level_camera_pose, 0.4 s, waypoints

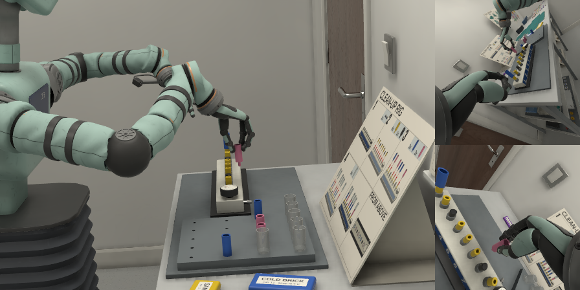R 15 438 1616, 6 100 1, 95 -6 31, 10, tips 12 28 105, 20 49 107, 6 51 105. L -120 431 1947, 16 97 -20, -62 26 74, 0, tips 28 -65 80, 24 -92 102, 5 -34 53. Base. Camera 576, -2 26 97, 100 7 0
R504609654506600501595494531010t500500500i500500500m500500500 L470608737516597480438526574000t500500500i500500500m500500500 B500500500

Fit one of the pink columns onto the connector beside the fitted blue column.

R499607681506600502595493531000t502511497i499493498m500497499 Lt500499500m500499500
